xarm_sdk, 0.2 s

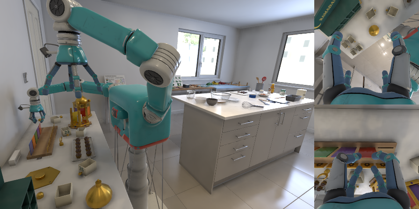R 549 -526 119, -1 0 -100, -78 -63 1, 36, tips 0 -25 123, 25 0 123, 0 25 123, -25 0 123. L 378 317 483, 0 0 -100, 0 -100 0, 126, tips 0 73 123, 73 0 123, 0 -73 123, -73 0 123. Base. Camera 432 846 577, -54 -80 -27, -83 55 4
right.set_servo_cartesian([548.9, -525.8, 119.3, 179.4, 0.4, -50.8])
right.set_gripper_position(244)
right.move_thumb(0.0, -24.8, 122.8)
right.move_index(24.7, 0.0, 122.8)
right.move_middle(0.0, 24.8, 123.0)
right.move_ring(-24.6, 0.0, 123.1)
left.set_servo_cartesian([378.2, 316.8, 483.1, -180.0, 0.0, 0.0])
left.set_gripper_position(850)
left.move_thumb(0.0, 72.7, 123.1)
left.move_index(72.8, 0.0, 123.1)
left.move_middle(0.0, -72.8, 123.1)
left.move_ring(-72.8, 0.0, 123.1)
base.move(0.0, 0.0, 0.0)

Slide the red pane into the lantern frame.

right.set_servo_cartesian([548.7, -526.9, 113.3, 179.4, 0.4, -50.8])
right.set_gripper_position(189)
right.move_thumb(0.0, -20.8, 122.9)
right.move_index(20.7, 0.0, 122.8)
right.move_middle(0.0, 19.8, 123.0)
right.move_ring(-19.6, 0.0, 123.1)
left.set_servo_cartesian([377.9, 316.8, 483.2, -180.0, 0.0, 0.0])
